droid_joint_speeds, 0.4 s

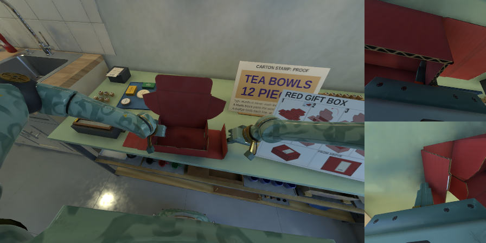R joints 93 53 -118 112 80 -39 75, 454 -175 27, 22 41 -88, -8 91 41, 0. L joints 95 37 -123 115 59 -70 117, 479 164 18, 45 -2 -89, 5 100 0, 3. Torso joints 310. Base. Head 6 52. Camera 150 7 540, 62 6 -78, 10 -100 0

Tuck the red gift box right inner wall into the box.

[0.14, -0.01, 0.05, 0.12, 0.10, -0.16, 0.14, 1.00, 0.00, 0.00, 0.00, 0.00, 0.00, 0.00, 0.00, 1.00, 0.000, 0.000, 0.000, 0.000, 0.00, 0.00]
